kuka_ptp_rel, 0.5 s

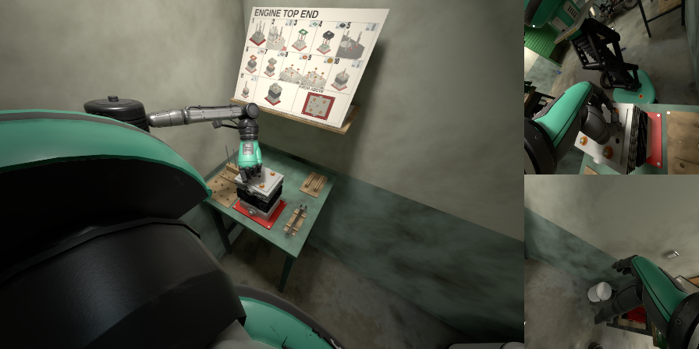R joints 18 72 28 112 77 -103 14, 378 -440 493, 0 0 -100, 100 0 0, 96, tips 15 -12 123, 21 106 124, 4 106 125, -13 107 122, -28 104 102. L joints 57 75 -70 88 113 -98 -125, 339 392 187, 1 -1 -100, 72 70 0, 2, tips 22 -34 107, 18 -57 110, 6 -45 63, -10 -43 56, -22 -42 51. Torso joints 406. Base. Head 43 45. Camera 64 56 641, 51 48 -71, 68 -73 -1

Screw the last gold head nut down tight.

R: PTP_REL {A1 0.03, A2 0.07, A3 -0.11, A4 0.00, A5 0.03, A6 0.06, A7 0.05}
L: PTP_REL {A1 0.08, A2 -0.29, A3 0.05, A4 -0.66, A5 -0.12, A6 -0.27, A7 -0.30}
L: GRIP(5.5)
L: SET_thumb({thumb_x 3.3, thumb_y 30.1, thumb_z 21.2})
L: SET_index({index_x -7.8, index_y -30.1, index_z 23.9})
